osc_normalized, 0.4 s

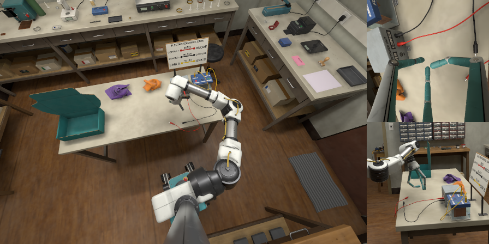R 619 -204 915, 29 -20 -93, -58 74 -34, 20, tips 0 -18 200, 12 7 167, -16 8 200. Base. Camera 86 -29 1820, 37 -15 -92, -38 -93 0

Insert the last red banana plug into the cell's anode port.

[-0.347, 0.312, -0.007, 0.204, 0.046, 0.502, 0.77, 0.000, 0.000, 0.000, 0.000, 0.000, 0.000, 0.000, 0.000, 0.000, 0.000, 0.000, 0.000]
